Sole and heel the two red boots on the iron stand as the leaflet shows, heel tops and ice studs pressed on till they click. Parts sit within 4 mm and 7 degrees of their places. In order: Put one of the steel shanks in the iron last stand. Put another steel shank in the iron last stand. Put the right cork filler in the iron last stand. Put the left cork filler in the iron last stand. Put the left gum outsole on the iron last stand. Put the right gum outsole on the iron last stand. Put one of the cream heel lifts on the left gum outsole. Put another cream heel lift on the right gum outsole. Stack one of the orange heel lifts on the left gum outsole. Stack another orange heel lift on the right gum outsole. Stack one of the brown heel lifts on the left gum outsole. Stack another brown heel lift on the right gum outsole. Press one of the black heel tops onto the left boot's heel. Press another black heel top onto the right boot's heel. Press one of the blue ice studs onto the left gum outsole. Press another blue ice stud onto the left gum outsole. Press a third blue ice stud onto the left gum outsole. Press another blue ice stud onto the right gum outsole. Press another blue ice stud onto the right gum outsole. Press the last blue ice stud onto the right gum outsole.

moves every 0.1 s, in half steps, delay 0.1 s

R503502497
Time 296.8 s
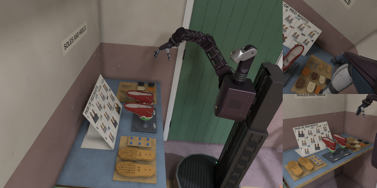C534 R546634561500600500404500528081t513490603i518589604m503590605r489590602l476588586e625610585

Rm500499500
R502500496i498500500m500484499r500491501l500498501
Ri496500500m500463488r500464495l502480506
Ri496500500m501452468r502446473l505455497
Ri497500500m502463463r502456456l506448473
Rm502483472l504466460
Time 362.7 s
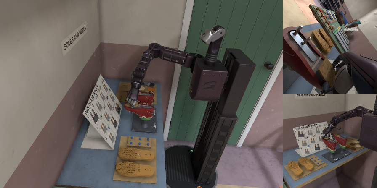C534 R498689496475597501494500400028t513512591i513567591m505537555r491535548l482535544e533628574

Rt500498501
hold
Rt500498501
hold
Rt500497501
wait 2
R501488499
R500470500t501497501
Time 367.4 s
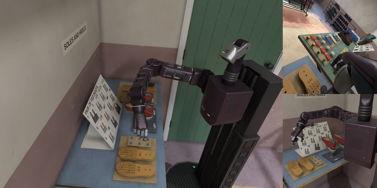C534 R513671417500600500521500402039t514505597i513576599m505537574r491534555l482534549e526625502

Rt499487503i505507503m500545523
Rt499494500i504502500m502533507
Rt500497499i503501500m501516500
hold
Rt500499500
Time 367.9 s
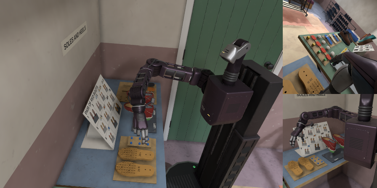C534 R513671417500600500521500402081t513490603i520589604m505588605r491534555l482534549e526625502

R501510501500502500500t500501501i500498501m500499500
R497528506500506500500
R492552512500510500500
R489574518500514500500
R486590523500518500500e499530520
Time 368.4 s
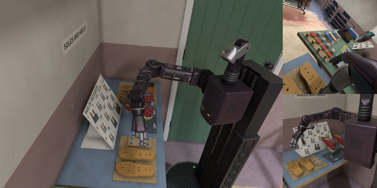C534 R511679419500600500516500401081t513491604i520587605m505588605r491534555l482534549e526627504

R483596526500518500500
R485596525501516501500
R485592525501516501500
R488580522499516501500
R492558515499514501500
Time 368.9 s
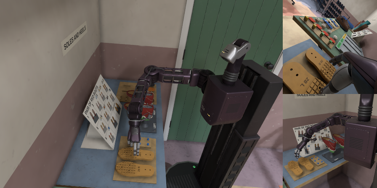C534 R507704426500600500500500400081t513491604i520587605m505588605r491534555l482534549e526639508

R495536510501510501500e500506500
R499516501e499496496
R501504499
hold
hold
hold
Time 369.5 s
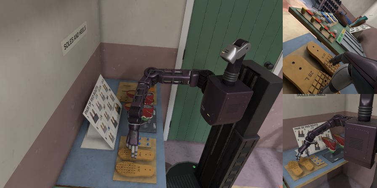C534 R506711428500600500494500400081t513491604i520587605m505588605r491534555l482534549e526642509

R501514504
R502530509
R502542511
R502548509
R503542503
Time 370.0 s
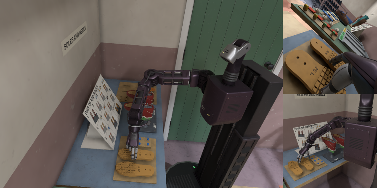C534 R506717430500600500494500400081t513491604i520587605m505588605r491534555l482534549e526646510

R503530500
R501520499
R501512499
R501508499
R501504499
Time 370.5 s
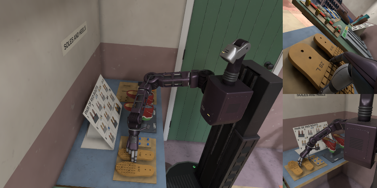C534 R506724431500600500494500400081t513491604i520587605m505588605r491534555l482534549e527651509

hold
Rt500505501i500495500m500495500l501499501
hold
Ri500496500m500495500
Rt500499500i500495500m500495500
Ri500495500m500499500
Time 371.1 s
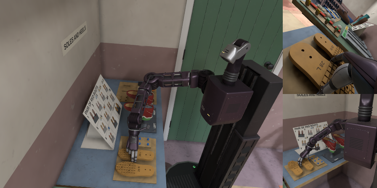C534 R506724431500600500494500400077t513493604i520582605m505584605r491534555l482533550e527651509

Ri500495500
Ri500499500m500499500
Rt500506501i500498500m500496500
Rt500512503i500495501m500493500r500500498l500500498
Rt500516503i500493501m500492500
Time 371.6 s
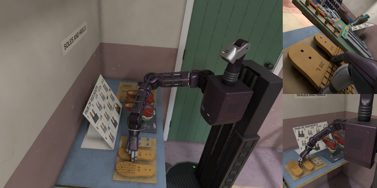C534 R506724431500600500494500400074t513493604i520578605m505581605r491534555l482533550e527651509

Rt500513502r500500497
Rt500515502i499492500m500491500l501500498
Ri499491500r500500498
Rt500513502r500500498l501501498
Rr500500498l500500498
R501500499
R501488499r500500498l500500498
